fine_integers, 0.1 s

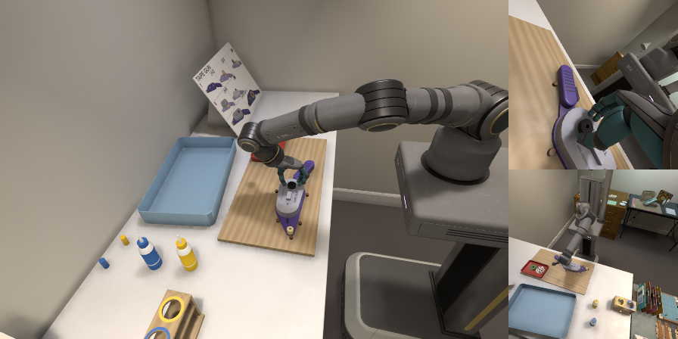R 472 30 65, 0 1 -100, -94 -34 0, 32, tips 12 17 105, 18 62 106, 3 62 105. Base. Camera 372 649 662, 25 -72 -65, -96 -25 -9
47201,3023,6533,-25646,18032,128,3232,1226,1719,10460,1763,6208,10563,295,6213,10525,0,0,0

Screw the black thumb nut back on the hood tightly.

47334,3039,6645,-29971,9367,6,3267,1236,1696,10461,1764,6195,10563,297,6219,10521,1,-3,0
